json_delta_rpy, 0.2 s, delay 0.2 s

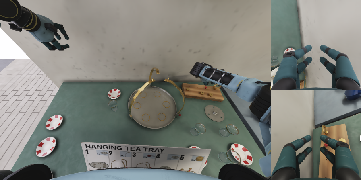R 613 -514 139, 28 -77 -58, -89 2 -46, 21, tips 19 -19 131, 19 19 131, -19 19 131, -19 -19 131. L 581 329 408, 64 0 -77, 77 0 64, 20, tips 19 18 131, 19 -18 131, -19 -18 131, -19 18 131. Base. Head 0 52. Camera 129 0 633, 61 0 -79, 0 -100 0

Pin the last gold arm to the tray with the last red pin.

{"right": {"position": {"x": 0.5, "y": -7.5, "z": -15.0}, "rotation": {"roll": -4.5, "pitch": 6.8, "yaw": 3.6}}}
